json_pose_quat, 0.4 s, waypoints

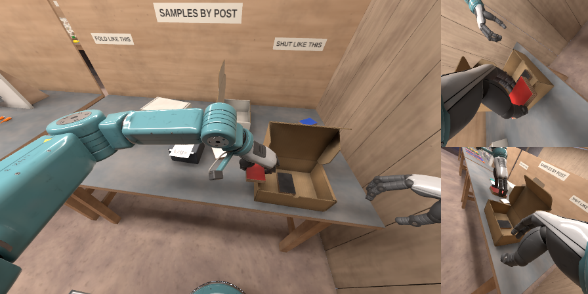R 388 -361 925, 0 25 -97, 71 68 18, 52, tips 15 13 124, 21 80 125, 4 80 125. L 469 -56 911, 34 2 -94, -4 100 1, 49, tips 15 -15 124, 21 -79 125, 4 -79 125. Base. Head 8 45. Camera 187 11 1274, 70 10 -71, 14 -99 0
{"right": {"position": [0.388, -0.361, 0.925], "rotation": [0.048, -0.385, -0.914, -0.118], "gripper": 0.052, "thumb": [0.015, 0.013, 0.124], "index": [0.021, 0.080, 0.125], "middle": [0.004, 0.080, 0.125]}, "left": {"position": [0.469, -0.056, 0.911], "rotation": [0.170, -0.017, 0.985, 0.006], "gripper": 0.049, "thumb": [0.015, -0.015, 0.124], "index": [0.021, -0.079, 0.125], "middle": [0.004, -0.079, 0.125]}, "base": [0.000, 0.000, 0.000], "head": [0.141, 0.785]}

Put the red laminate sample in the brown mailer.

{"right": {"position": [0.389, -0.362, 0.924], "rotation": [0.048, -0.385, -0.914, -0.119]}, "left": {"position": [0.483, -0.155, 0.901], "rotation": [0.173, -0.014, 0.985, 0.003], "gripper": 0.034, "thumb": [0.017, -0.046, 0.116], "index": [0.020, -0.059, 0.121], "middle": [0.004, -0.069, 0.123]}, "base": [0.000, 0.001, 0.000], "head": [0.148, 0.784]}
